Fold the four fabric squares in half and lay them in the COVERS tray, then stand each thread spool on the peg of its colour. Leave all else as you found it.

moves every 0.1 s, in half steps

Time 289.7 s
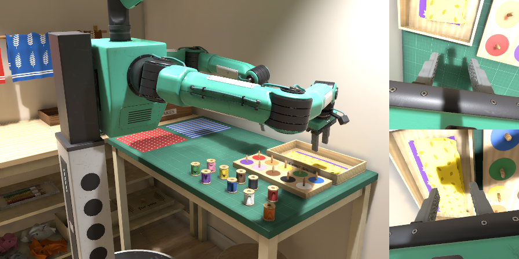C518 R606620567510596526424524440050e553560474 L569614615523597507424523439050e493554680

R465486533498500504500 L429456562503496514500
R463486535498500504500 L427458562503496514500
R463488537498500504500 L427456564505494514500
R463488539496500504500 L425456562505494514500
R460490543496500504500 L425458564505494514500
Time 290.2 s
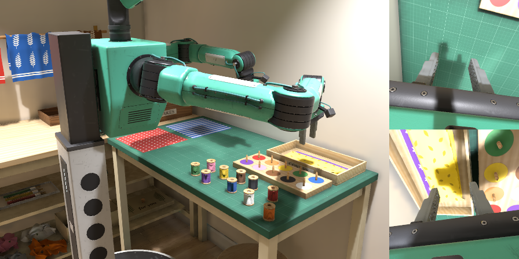C518 R597617576507597523423520440050e556560480 L550603631512599511425516436050e483547696

R458492545498500504500 L427460564505496514500
R458494549498500504500 L427460564505496514500
R456494551498500504500 L426458566505494514500
R453494554496500504500e522498548 L426460566505494514500
R451494558496500504500 L426460566505494514500
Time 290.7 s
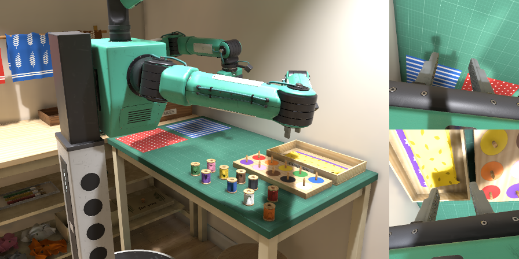C518 R586616589503598520422515440050e561561489 L531593648499599515426510433050e470540710

R449494564498500504500 L424462566505496514500e443454540
R447496566498500504500 L424462566507496515500e439442535
R444494570496500504500 L424462566507494515500e433432531
R444496574496500504500 L426464568505494514500e431444529
R443496580498500504500 L428462568505496514500e428440524
